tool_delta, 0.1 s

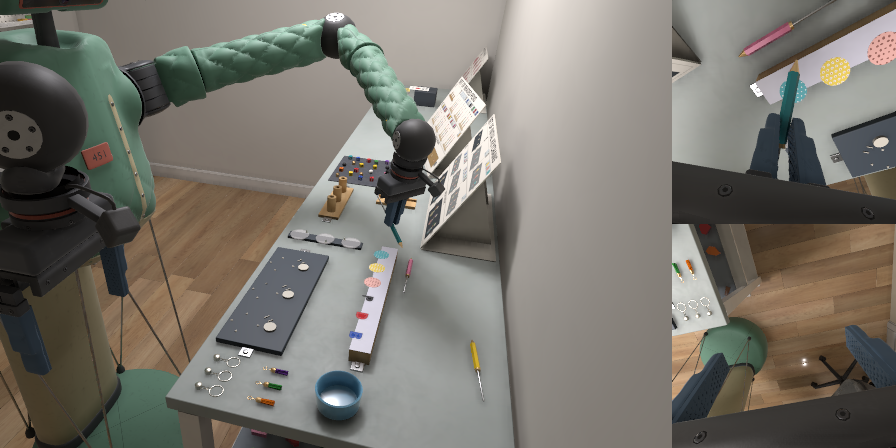R -244 335 386, 0 100 0, -23 0 -97, 110. L 155 536 1000, -11 98 14, -83 -1 -56, 10. Base. Camera 1526, 2 48 87, 100 -4 0

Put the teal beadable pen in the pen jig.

R500500500500500500500 L445484504493480474496 B500500500
